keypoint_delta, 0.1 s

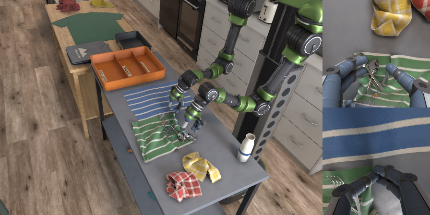R 141 1052 1192, 0 100 0, 94 0 35, 0, tips 0 -4 142, 12 4 145, -12 5 145. L 198 951 927, 0 100 0, -86 0 -52, 34, tips 0 26 146, 12 -25 147, -12 -25 147. Base. Camera 1083, 4 65 76, 100 -5 0

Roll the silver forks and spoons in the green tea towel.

R509509504500499500500499500t500518489i500485492m500485492 L500500500504500503496500498t500500500i500499500m500500500 B500500500
